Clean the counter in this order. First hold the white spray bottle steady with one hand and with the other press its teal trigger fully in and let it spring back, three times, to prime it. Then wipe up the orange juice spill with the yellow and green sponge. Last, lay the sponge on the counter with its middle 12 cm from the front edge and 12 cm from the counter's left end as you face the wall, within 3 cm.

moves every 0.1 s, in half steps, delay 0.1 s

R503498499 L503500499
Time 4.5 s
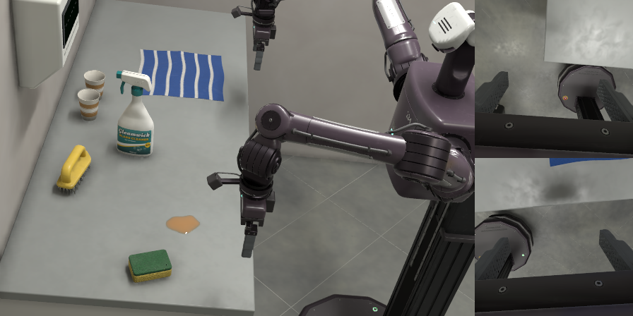C539 R550769717500600500498500600110e624683704 L540757505500600500498500600110e614681492

R501500498500500504500 L509500496502502504500
R500504496501500510500 L518500494507508511500e535498472
R501506494501502514500 L526500492510512518500e556504454
R501508491500502519500 L530500493513512522500
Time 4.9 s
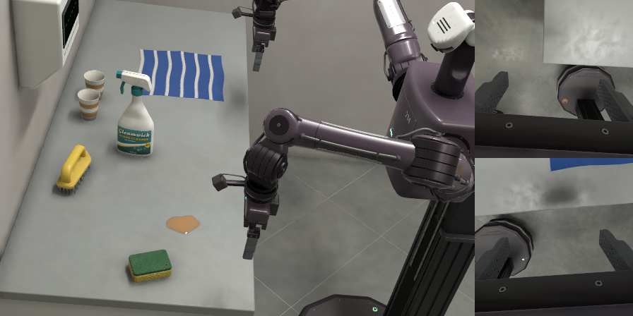C539 R549770717494600500499500600110e628685708 L543757504493600504504496600110e622681486

R496510491502502524500 L532502494516514524500
R493512489501502526500 L532502494517516526500
R489514487501502526500 L533502496518518528500
R489514487502502527500 L531502500518518528500
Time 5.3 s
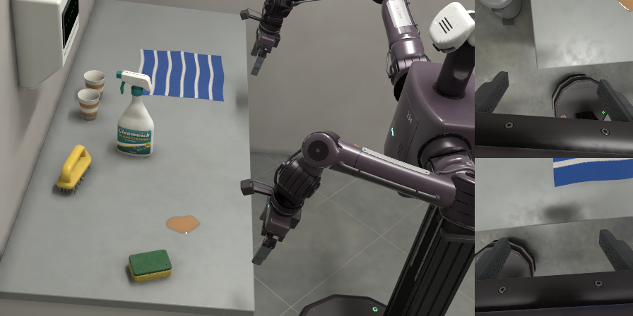C539 R547773714475597501500499600110e639693716 L550758503474595519518485597110e640694470

R490512485501502529500 L529502502517518526500
R489512484501502529500 L527500505517518526500
R485514482501502529500 L523500512518518528500
R483514478501502526500 L519502514518518528500e526640492
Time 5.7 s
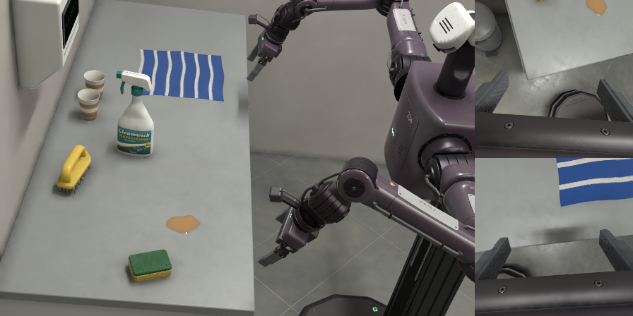C539 R545776711457590502502498600110e647704721 L555758504461586534533479592110e650713463

R476512467501502526500 L516502519517518529500e525622506
R469510458501502526500 L514504520517518526500e524602515
R463508449502502524500 L507500527517518526500e519584519
R455506442500502519500 L498498538517518529500e515570521
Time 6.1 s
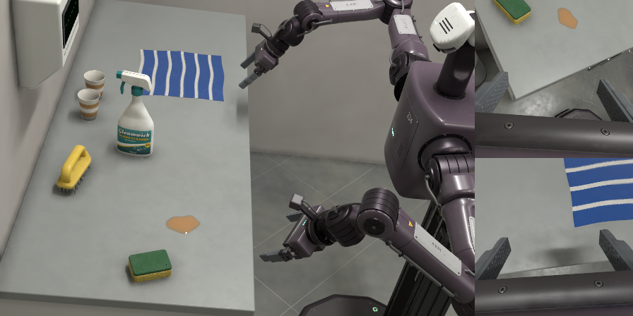C539 R538779703440580504504498600110e651712723 L557758509450570551550476583110e656742463

R452506440500502516500e454656498 L485500552518518528500
R453508443501502514500 L470502568518518528500
R450504439501500514500 L458502580515516525500
R452504436501500514500 L446502584514512520500
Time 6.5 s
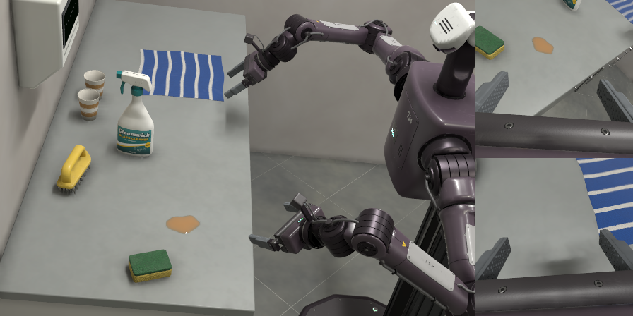C539 R527780690431572505505499600110e642739722 L552759522445551566566478572110e658754467

R452502436501500514500 L440502588513510517500
R453504439501500514500 L439502585511510516500
R452504440501502514500 L439502582510508515500e427520516
R453504439501502514500 L437502584510508515500
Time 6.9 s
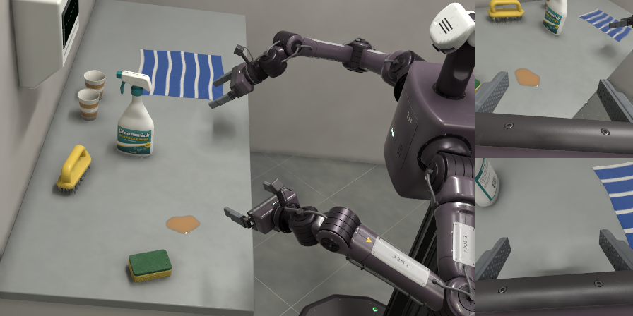C539 R514782674423563506506499600110e629756713 L537760543445536575575482563110e644754468

R454504437501500514500 L437502588510510515500
R453504439500500516500 L437502588508510517500
R453502439500502516500 L439502589510508515500
R454502437501502514500 L438504591510508515500
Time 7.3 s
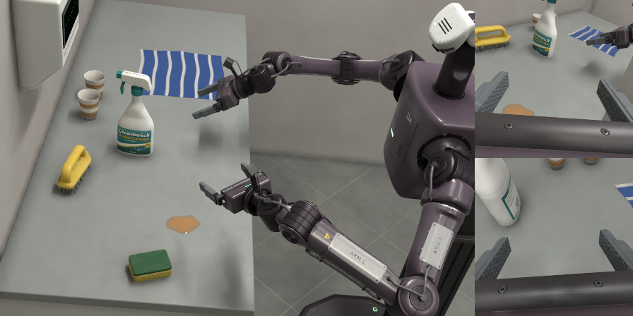C539 R503783660416555507507499600110e621764705 L522761563448524582582487556110e626765480

R453502439501500514500 L437504588510510515500
R453504439500500516500 L437504588510510515500
R455502442500500516500e455498466 L438504586510508515500
R460502446501500514500e455494466 L439504585510508515500
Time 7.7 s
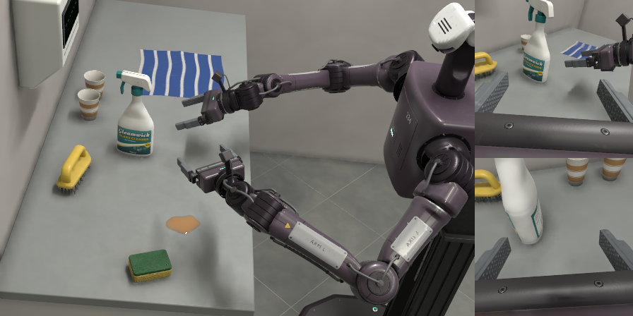C539 R493784648412547507508499600110e615766700 L510761581452513587587492549110e614769492

R467500454500500512500 L444502576508508514500
R475500464499500509500 L453502565507506511500
R482500472500500507500 L464502551506504509500
R484500476501500505500 L474500538503504507500
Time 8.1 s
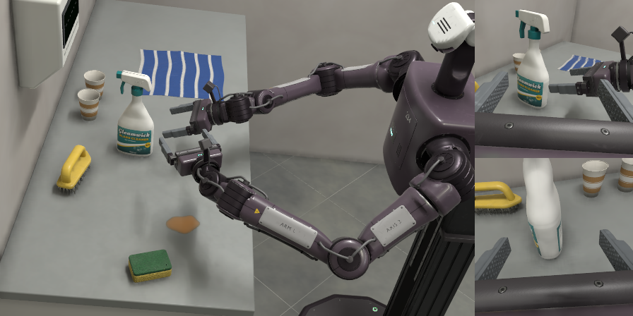C539 R485785639408540508509500600110e607765693 L498762597457503590590498543110e601768507

R490498482500500504500 L484498523502502504500
L495498509
hold
hold
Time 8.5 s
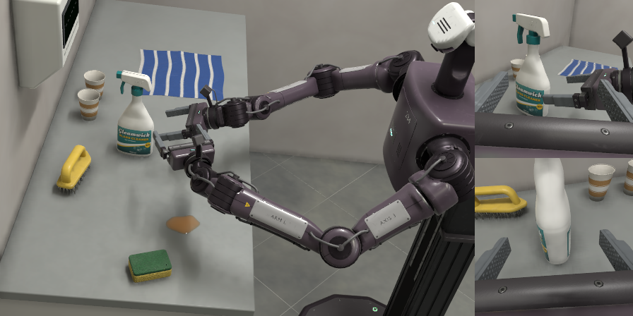C539 R483785636408537508509500600110e604765690 L494762602458500591591500542110e597766513

hold
hold
R503498499 L504500498
hold
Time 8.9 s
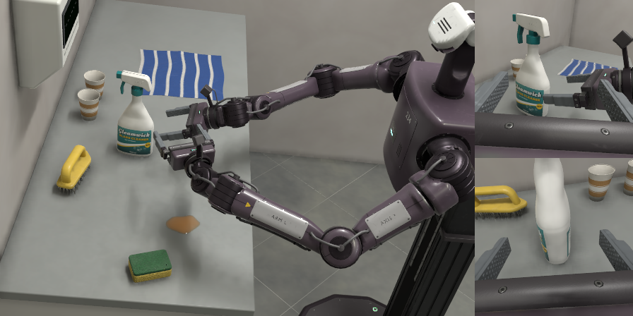C539 R483785636408537508508500600110e604765690 L494762602458500591591500542110e597766513

hold
hold
R487504502
R469512500
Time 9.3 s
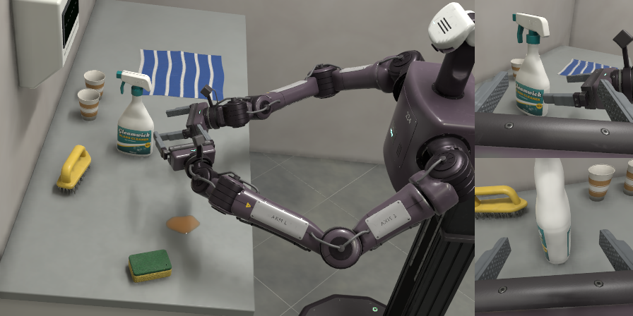C539 R482785636408537508508500600110e604765689 L495762601458500591591500542110e597766513

R455518501
R448520501500500500494
R450518502
R454518503
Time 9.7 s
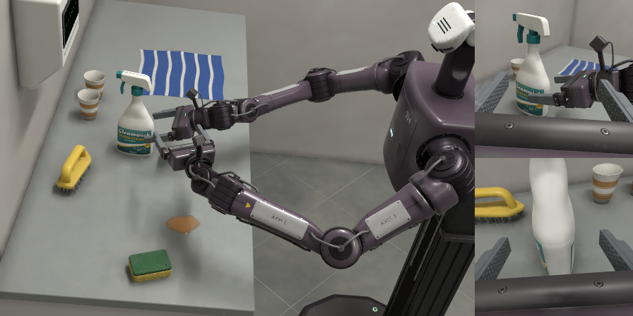C539 R472790636408537508509500600110e600765684 L494763601458500591591500542110e597766513

R458516503500500500494e469488458 L505496499
R463514503
R471508501500500500494
R481506500
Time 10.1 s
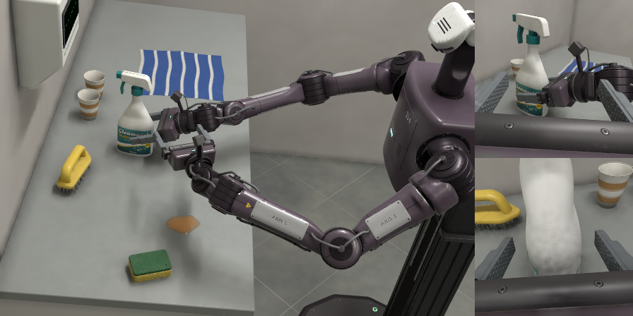C539 R462794637408538508509500600093e594763676 L495762601458500591591500542110e597766513

R492502502500500500494
hold
R503496502500500500493
hold
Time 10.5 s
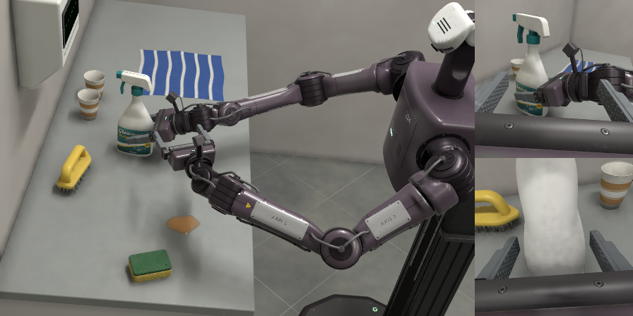C539 R460794637408538508509500600080e592763673 L495762601458500591591500542110e597766513

R503498499502500501494
hold
R503498499500500500494
hold
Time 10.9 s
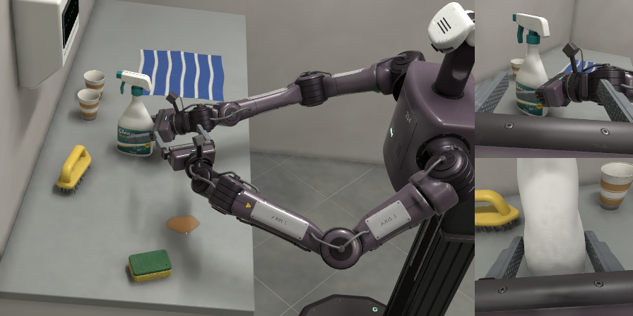C539 R460794637408537508509500600068e592763673 L495762601458500591591500542110e597766513

R504498500499500502494
hold
R504498500500500500494
hold
